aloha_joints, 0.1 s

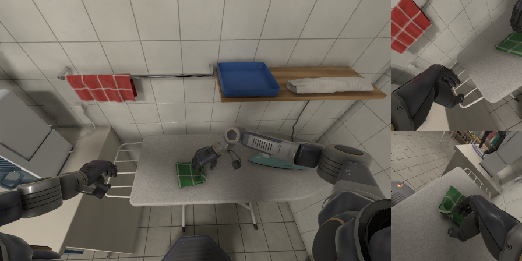R joints 40 63 -105 78 102 -52 -70, 433 -68 917, 0 0 -100, -13 99 0, 45, tips 15 17 124, 21 77 125, 4 77 125, -13 77 122, -27 79 109. L joints 88 100 -131 129 20 -29 77, 356 291 1031, 3 0 -100, -99 14 -3, 26, tips 15 -26 124, 21 -67 125, 4 -68 125, -12 -68 121, -28 -70 109. Torso joints 726. Base. Camera 110 -4 1583, 64 -4 -77, -7 -100 0
[1.529, 1.748, -2.282, 2.251, 0.344, -0.508, 1.337, 0.27, 0.015, -0.026, 0.124, 0.021, -0.067, 0.125, 0.004, -0.068, 0.125, -0.012, -0.068, 0.121, -0.028, -0.070, 0.109, 0.701, 1.096, -1.840, 1.362, 1.782, -0.906, -1.221, 0.47, 0.015, 0.017, 0.124, 0.021, 0.077, 0.125, 0.004, 0.077, 0.125, -0.013, 0.077, 0.122, -0.027, 0.079, 0.109, 0.726, 0.000, 0.000, 0.000]

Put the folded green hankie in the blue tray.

[1.529, 1.748, -2.282, 2.251, 0.344, -0.508, 1.337, 0.27, 0.015, -0.025, 0.125, 0.021, -0.067, 0.126, 0.004, -0.068, 0.126, -0.012, -0.067, 0.122, -0.027, -0.069, 0.110, 0.701, 1.110, -1.832, 1.384, 1.778, -0.912, -1.196, 0.48, 0.015, 0.016, 0.124, 0.021, 0.077, 0.125, 0.004, 0.077, 0.125, -0.013, 0.078, 0.122, -0.027, 0.080, 0.109, 0.726, 0.000, 0.000, 0.000]
